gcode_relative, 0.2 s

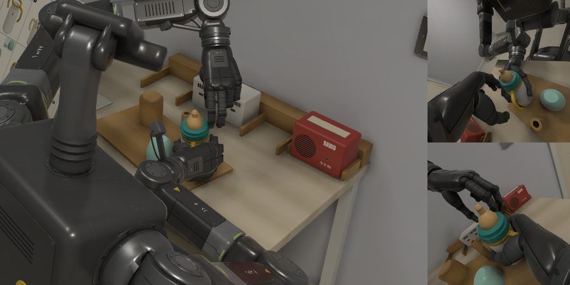R 478 216 78, 54 79 -29, 84 -55 6, 37, tips 13 18 124, 21 69 124, 5 72 125, -12 79 122, -27 81 109. L 508 203 146, 2 -2 -100, 48 87 -1, 60, tips 14 -9 124, 23 -83 125, 6 -85 125, -10 -40 66, -21 -39 59. Base. Camera -353 -722 957, 56 59 -57, 76 -65 7

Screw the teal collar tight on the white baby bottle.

T1 G91 G1 X0.0 Y0.0 Z0.0 A0.0 B0.0 C0.0 S22.4
T2 G91 G1 X0.0 Y0.0 Z0.0 A0.0 B0.0 C0.0 S66.2
